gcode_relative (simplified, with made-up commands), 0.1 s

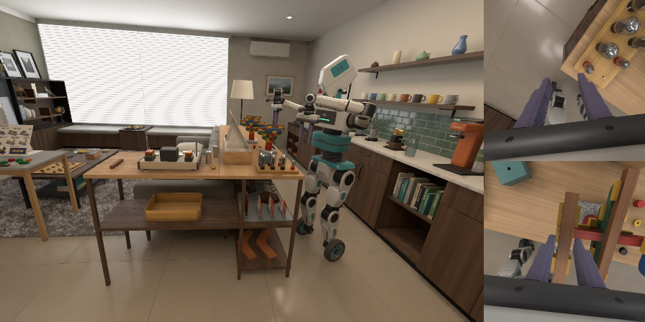R 406 -267 267, 0 -1 -100, -22 -98 0, 32. L 491 200 239, 0 0 -100, 40 -92 0, 46. Base. Camera 1415 1209 517, -42 -85 -31, -90 43 5

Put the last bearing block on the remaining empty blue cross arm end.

T1 G91 G1 X-0.2 Y1.3 Z8.3
T2 G91 G1 X1.0 Y0.0 Z0.3 A0.7 B-1.9 C-4.0 S46.2
